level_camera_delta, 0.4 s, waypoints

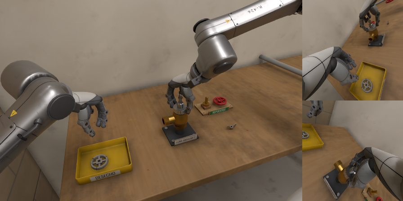R 73 381 523, 1 100 1, -65 0 76, 45, tips 13 19 134, 26 80 135, 6 80 136, -11 47 60. L -189 357 410, 1 100 0, -37 0 -93, 25, tips 15 -30 135, 25 -71 135, 7 -71 135, -11 -43 71. Base. Camera 510, -4 55 83, 100 7 0

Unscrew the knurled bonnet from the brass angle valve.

R499500499500539501508t499495500i500505500m500506500r500499501 L500500500500500500501t500500500i500500500m500500500r500500500
